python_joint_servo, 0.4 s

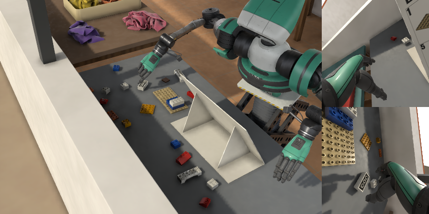R joints 116 131 -107 133 -116 44 155, 381 -504 67, 22 -48 -85, 91 42 0, 53, tips 15 0 125, 15 93 126, 7 43 74, -10 40 66, -21 39 60. L joints 13 64 23 127 62 -88 24, 473 364 148, 0 1 -100, -100 0 0, 96, tips 15 12 123, 21 -106 124, 4 -106 125, -13 -107 122, -28 -104 102. Torso joints 148. Base. Camera 1455 725 1189, -54 -56 -63, -72 70 0
right.servo_j([2.028, 2.280, -1.876, 2.329, -2.029, 0.759, 2.697])
right.gripper.move(0.053)
right.move_thumb(0.015, 0.000, 0.125)
right.move_index(0.015, 0.093, 0.126)
right.move_middle(0.007, 0.043, 0.074)
right.move_ring(-0.010, 0.040, 0.066)
right.move_little(-0.021, 0.039, 0.060)
left.servo_j([0.230, 1.111, 0.396, 2.225, 1.087, -1.542, 0.419])
left.gripper.move(0.096)
left.move_thumb(0.015, 0.012, 0.123)
left.move_index(0.021, -0.106, 0.124)
left.move_middle(0.004, -0.106, 0.125)
left.move_ring(-0.013, -0.107, 0.122)
left.move_little(-0.028, -0.104, 0.102)
torso.move(0.148)
base.move(0.000, 0.000, 0.000)

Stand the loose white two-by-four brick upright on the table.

right.servo_j([2.025, 2.277, -1.895, 2.326, -2.054, 0.743, 2.708])
right.move_thumb(0.015, 0.000, 0.124)
right.move_middle(0.007, 0.043, 0.075)
